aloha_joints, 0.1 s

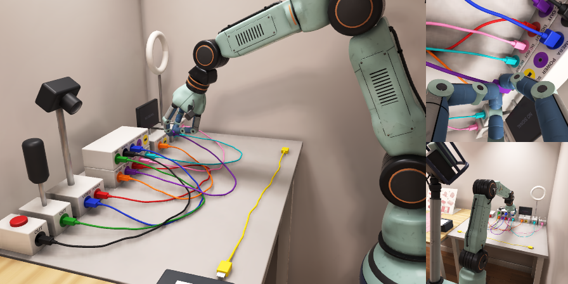R joints 8 4 97 4 37 -3, 576 -72 110, 48 -6 -88, 87 -10 48, 5, tips 0 -6 133, 12 5 146, -12 4 146. Torso joints 51. Base. Camera 149 843 446, 30 -89 -35, -95 -32 -2
[0.142, 0.066, 1.685, 0.065, 0.650, -0.059, 0.03, 0.000, -0.006, 0.133, 0.012, 0.005, 0.146, -0.012, 0.004, 0.146, 0.051, 0.000, 0.000, 0.000]

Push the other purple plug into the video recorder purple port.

[0.111, 0.153, 1.579, 0.106, 0.672, -0.153, 0.00, 0.000, -0.004, 0.133, -0.007, -0.003, 0.135, 0.005, -0.003, 0.135, 0.051, 0.000, 0.000, 0.000]
